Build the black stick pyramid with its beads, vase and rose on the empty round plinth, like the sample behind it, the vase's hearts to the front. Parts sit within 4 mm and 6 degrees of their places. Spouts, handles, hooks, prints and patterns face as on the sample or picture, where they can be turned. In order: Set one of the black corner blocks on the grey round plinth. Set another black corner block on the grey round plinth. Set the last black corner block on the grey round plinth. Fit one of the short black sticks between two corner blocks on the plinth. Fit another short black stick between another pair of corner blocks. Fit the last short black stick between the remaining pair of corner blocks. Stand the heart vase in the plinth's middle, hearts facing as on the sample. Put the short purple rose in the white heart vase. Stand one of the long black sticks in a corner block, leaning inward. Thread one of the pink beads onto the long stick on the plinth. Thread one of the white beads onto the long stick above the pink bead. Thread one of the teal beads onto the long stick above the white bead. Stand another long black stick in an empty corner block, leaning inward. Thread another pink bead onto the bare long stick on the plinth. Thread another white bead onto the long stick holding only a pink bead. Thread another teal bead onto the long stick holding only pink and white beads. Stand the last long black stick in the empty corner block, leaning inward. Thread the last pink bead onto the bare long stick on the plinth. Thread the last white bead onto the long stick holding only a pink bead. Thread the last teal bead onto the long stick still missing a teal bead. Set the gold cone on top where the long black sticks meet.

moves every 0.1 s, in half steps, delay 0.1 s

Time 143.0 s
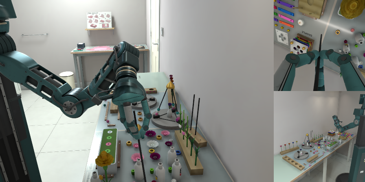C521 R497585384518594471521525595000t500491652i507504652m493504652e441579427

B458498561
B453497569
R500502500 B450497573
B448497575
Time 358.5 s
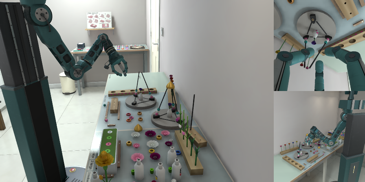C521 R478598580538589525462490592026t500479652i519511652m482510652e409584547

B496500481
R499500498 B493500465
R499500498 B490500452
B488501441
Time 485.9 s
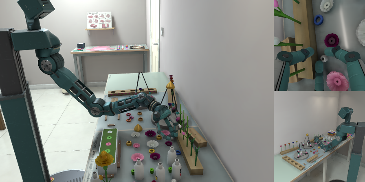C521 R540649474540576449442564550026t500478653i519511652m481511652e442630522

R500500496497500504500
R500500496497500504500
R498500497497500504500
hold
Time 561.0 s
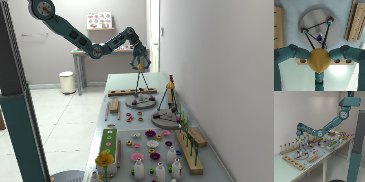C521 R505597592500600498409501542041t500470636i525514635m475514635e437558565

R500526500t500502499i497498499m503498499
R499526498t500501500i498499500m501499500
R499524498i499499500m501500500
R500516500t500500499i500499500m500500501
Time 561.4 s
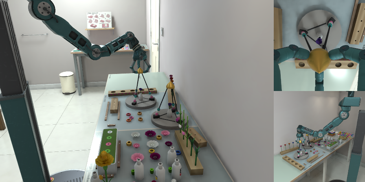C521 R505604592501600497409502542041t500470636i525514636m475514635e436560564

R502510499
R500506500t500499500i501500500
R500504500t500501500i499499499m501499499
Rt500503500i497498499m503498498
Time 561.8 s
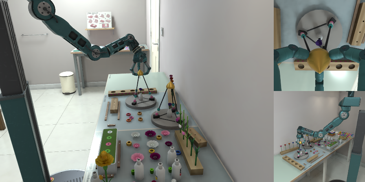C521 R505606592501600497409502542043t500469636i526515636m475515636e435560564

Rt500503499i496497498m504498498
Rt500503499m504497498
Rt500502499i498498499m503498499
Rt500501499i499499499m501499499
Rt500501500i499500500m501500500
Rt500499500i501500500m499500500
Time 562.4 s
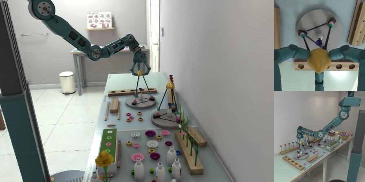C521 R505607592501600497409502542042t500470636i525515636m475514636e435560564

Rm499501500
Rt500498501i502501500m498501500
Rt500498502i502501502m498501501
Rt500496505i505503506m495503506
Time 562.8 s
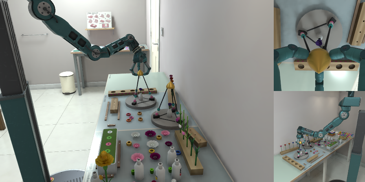C521 R505607592501600497409502542045t500468636i527515636m474515636e435560564

Rt500496505
hold
hold
Rm499500501
hold
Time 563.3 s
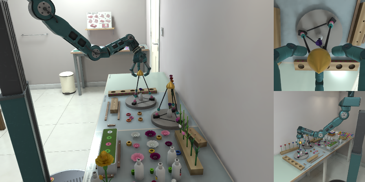C521 R505607592501600497409502542055t500464642i531518642m469518642e435560564

hold
hold
R500482500
R500464500
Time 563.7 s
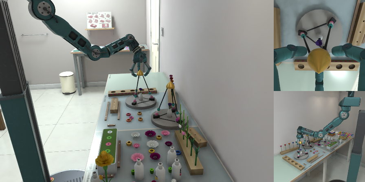C521 R505606592501600497409502542056t500464642i531518642m468518642e435560564

R500446500
R494438497
R474440487
R454446475
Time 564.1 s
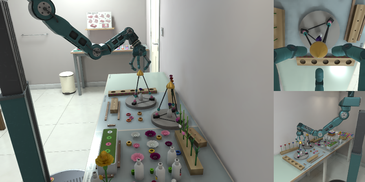C521 R504594592501600497409502542056t500464642i531518642m468518642e436559565

R437454466
R432458465
R445470471
R461480480
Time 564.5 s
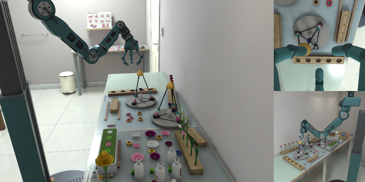C521 R491584585502600497409503542056t500464642i531518642m468518642e431564562

R481492490
hold
R500500500
hold
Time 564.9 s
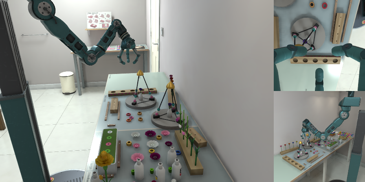C521 R487583583501600497409502542056t500464642i531518642m468518642e429566561

hold
hold
hold
hold
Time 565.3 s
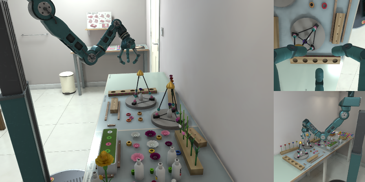C521 R487582583501600497409502542056t500464642i531518642m468518642e429566561

hold
hold
hold
hold
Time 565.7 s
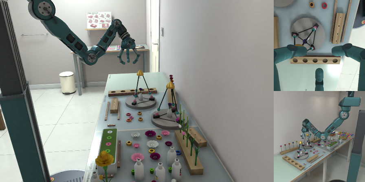C521 R487583583501600497409502542056t500464642i531518642m468518642e429566561

done
